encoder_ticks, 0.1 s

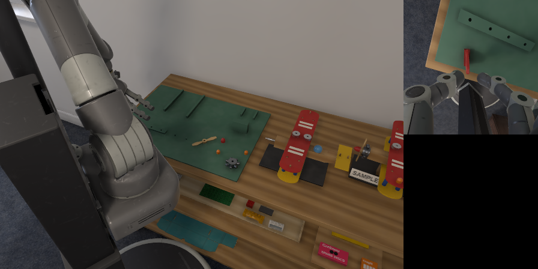R joints -97 37 -24 112 3 44 95, 189 472 877, 8 -7 -99, 75 -65 10, 20, tips 0 -23 176, 30 125 156, 0 21 178, -30 123 159. Torso joints 772. Base. Camera -50 -518 1636, 40 63 -67, 84 -55 -2
940,2464,1776,3322,2087,2546,3127,20,0,-23,176,30,125,156,0,21,178,-30,123,159,772,0,0,2048

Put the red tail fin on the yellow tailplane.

944,2470,1779,3322,2092,2539,3127,20,0,-22,176,30,125,156,0,20,178,-30,126,156,772,0,0,2048
